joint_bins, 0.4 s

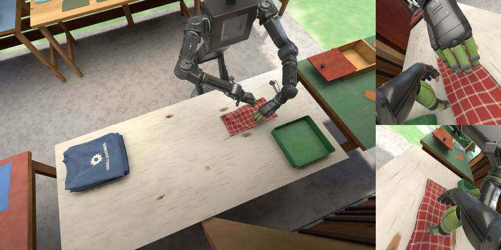R joints 92 36 -112 95 113 -37 -36, 470 -62 106, 0 0 -100, 16 99 0, 73, tips 15 3 124, 21 90 125, 4 91 126, -13 91 122, -28 92 108. L joints 68 10 -63 53 87 -69 -51, 581 -8 101, 0 1 -100, -12 99 1, 73, tips 15 -3 124, 21 -90 125, 4 -91 125, -13 -91 122, -27 -93 108. Torso joints 441. Base. Camera 953 -585 1138, -42 12 -90, 36 93 -4

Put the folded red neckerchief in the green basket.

107 113 138 105 135 119 96 194 128 128 128 128 128 128 128 128 128 128 128 128 128 128 128 127 103 131 80 134 127 83 193 128 128 128 128 128 128 128 128 128 128 128 128 128 128 128 128 128 128 128
